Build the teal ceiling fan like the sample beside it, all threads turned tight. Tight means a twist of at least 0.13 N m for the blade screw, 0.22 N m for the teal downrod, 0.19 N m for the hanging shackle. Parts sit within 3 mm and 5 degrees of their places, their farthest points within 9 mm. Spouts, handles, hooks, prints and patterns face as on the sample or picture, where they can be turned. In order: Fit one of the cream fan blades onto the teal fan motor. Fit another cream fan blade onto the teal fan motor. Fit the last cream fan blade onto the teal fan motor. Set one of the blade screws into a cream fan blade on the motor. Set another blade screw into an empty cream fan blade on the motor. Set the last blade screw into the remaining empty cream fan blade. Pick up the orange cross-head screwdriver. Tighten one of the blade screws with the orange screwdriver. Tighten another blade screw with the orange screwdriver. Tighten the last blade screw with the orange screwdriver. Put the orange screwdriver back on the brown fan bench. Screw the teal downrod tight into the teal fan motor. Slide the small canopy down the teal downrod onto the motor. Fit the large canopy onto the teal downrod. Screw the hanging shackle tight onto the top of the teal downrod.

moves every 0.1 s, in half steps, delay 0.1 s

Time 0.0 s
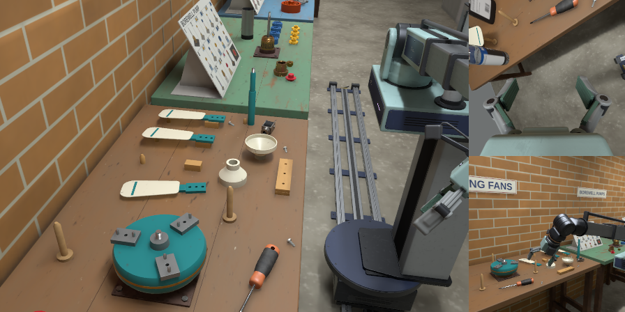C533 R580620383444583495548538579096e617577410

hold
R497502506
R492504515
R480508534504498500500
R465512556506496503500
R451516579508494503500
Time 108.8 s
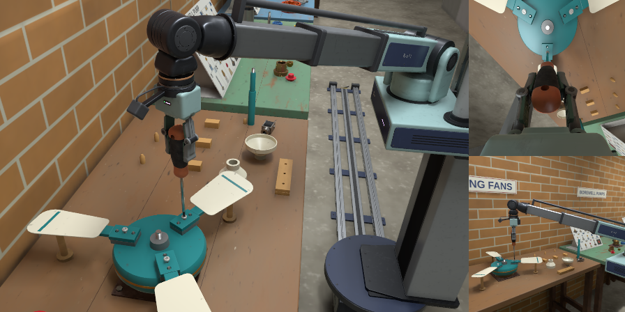C533 R476613426500600499421500561035e495562441

hold
hold
hold
R500498498502484500500
R500492498502462500500
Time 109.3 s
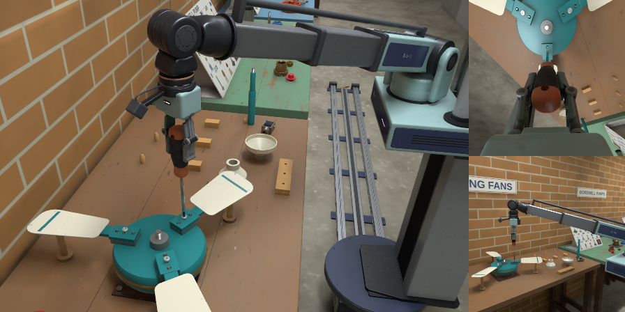C533 R476613426500600499422500563035e495562441

R502492498502424500500
R504492501500392500500
R504496501500372500500
R504498501500362500500
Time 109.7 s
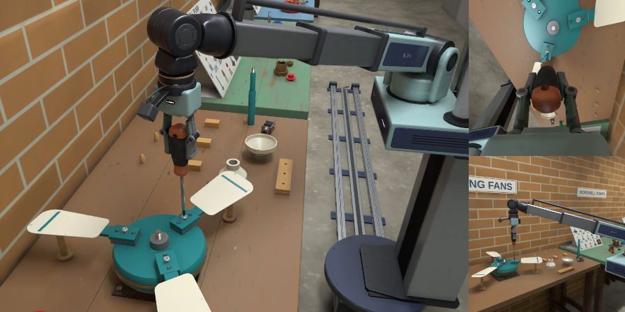C533 R476612426500600500405500531035e495561441

R502500502500360500500
R501500504500358500500
R501500504500358500500
R501500504500358500500
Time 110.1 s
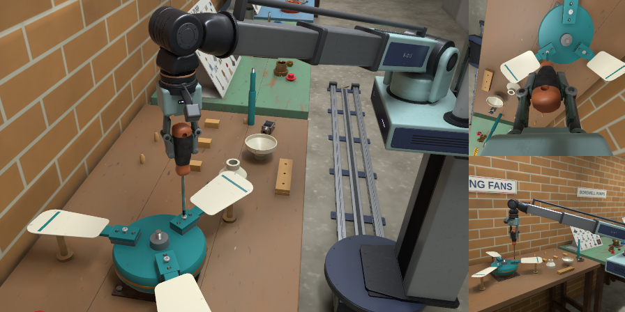C533 R476612426500600500412500452035e495561441

R499500504500360500500
R498500504500360500500
R498500504500358500500
R498500502500358500500
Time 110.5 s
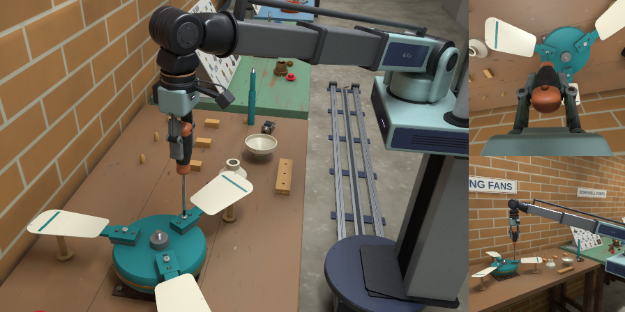C533 R476612427500600500476500403035e495561442

R498500502500358500500
R496500501500358500500
R496500501500358500500
R496498499500358500500
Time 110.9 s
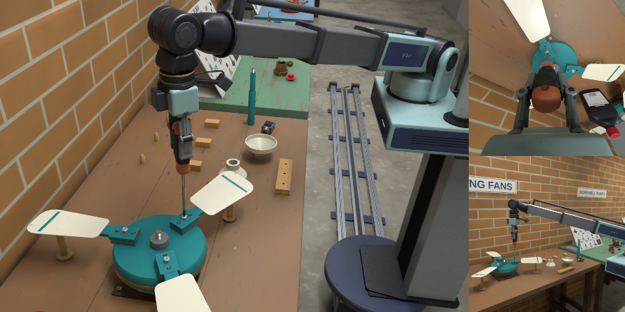C533 R476612427500600500556500417035e495561442

R496498499500358500500
R496498498500360502500
R496500498500360502500
R498500498500358502500
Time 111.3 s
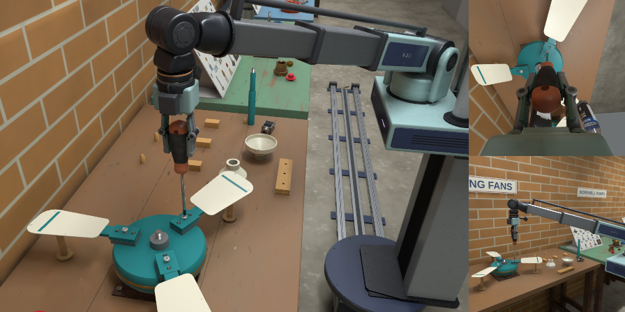C533 R475612427500600500599500486035e494561442

R499500496500358500500
R499500496500362500500
R501500496500388500500
R500500498500420500500
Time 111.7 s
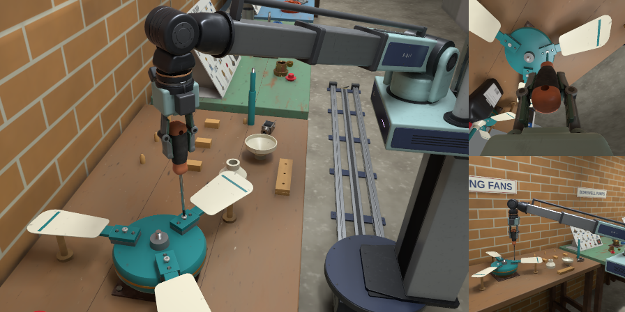C533 R475612426500600500577500564035e494561441

R500500500500454500500
hold
hold
R500498500
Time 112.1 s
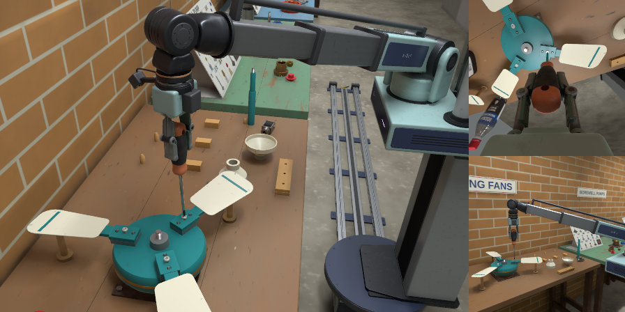C533 R475612426500600500549500587035e494561441

hold
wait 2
R500506500
R500510498500504500500
R500510500500518500500
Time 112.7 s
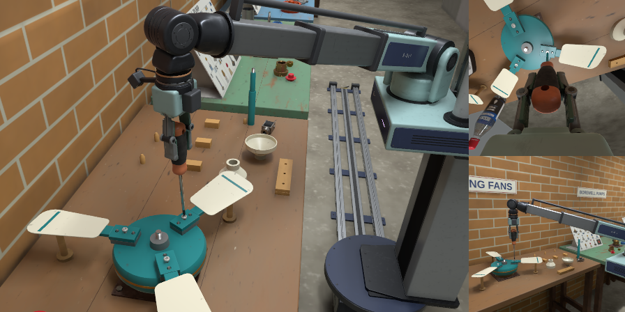C533 R475612426500600500549500587035e494561441

R500506500500540500500
R502504502500576500500
R502502502500608500500
R502502502500630500500
